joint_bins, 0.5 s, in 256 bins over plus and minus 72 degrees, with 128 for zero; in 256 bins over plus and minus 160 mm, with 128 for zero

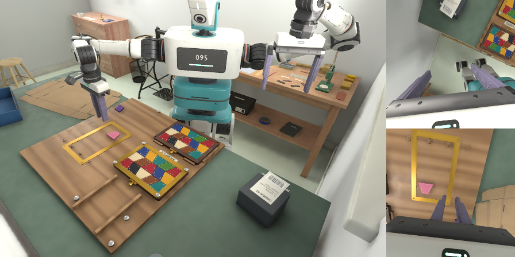R joints 112 89 -100 125 -82 100 70, 323 -389 62, 0 0 -100, -54 -84 0, 29. L joints 142 61 -101 109 126 -114 53, 330 299 260, 0 0 -100, 0 -100 0, 128. Torso joints 345. Base. Camera 1045 77 602, -79 -9 -61, -13 99 2

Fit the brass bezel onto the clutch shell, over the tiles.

127 124 128 126 128 127 128 58 127 127 128 127 128 129 127 255 128 128 128 125
